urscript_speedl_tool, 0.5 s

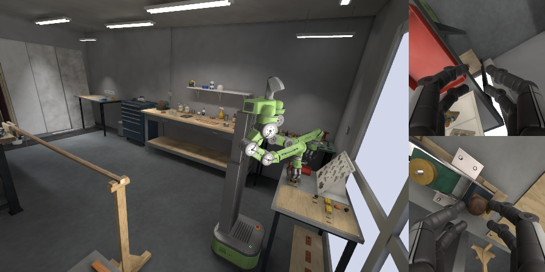R 766 706 1269, 0 100 0, 11 0 -99, 34, tips 18 -25 147, 18 25 147, -18 24 146, -18 -24 147. L 1081 669 1581, 0 100 0, 89 1 46, 26, tips 18 21 146, 18 -21 147, -18 -21 147, -18 21 147. Base. Camera 766, 3 32 95, 100 -8 0

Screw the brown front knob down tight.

speedl(in_tool([0.003, 0.015, 0.002, 0.00, -0.01, -0.89]), a=5) # right
rq_move(187) # right
set_thumb([0.000, 0.000, 0.000]) # right
set_index([0.000, 0.000, 0.000]) # right
set_middle([0.000, 0.000, 0.000]) # right
set_ring([0.000, 0.000, 0.000]) # right
speedl(in_tool([0.000, 0.000, 0.000, 0.00, 0.00, 0.00]), a=5) # left
rq_move(203) # left
set_thumb([0.000, 0.000, 0.000]) # left
set_index([0.000, 0.000, 0.000]) # left
set_middle([0.000, 0.000, 0.000]) # left
set_ring([0.000, 0.000, 0.000]) # left
set_base([0.000, 0.000, 0.000])
